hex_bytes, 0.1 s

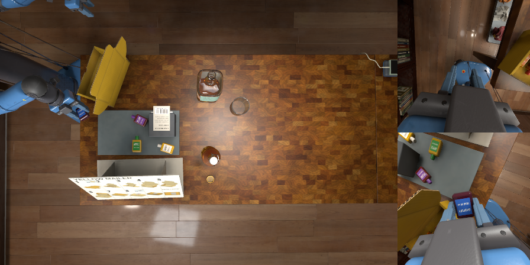R -498 1027 105, 28 91 -31, -85 8 -53, 43. L -476 1053 565, 20 98 -1, -2 -1 -100, 35. Base. Camera 1175, 1 100 2, 100 -1 0

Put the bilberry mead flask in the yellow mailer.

6F06DA7C790C7557B5A59800800800800800800A03800800800
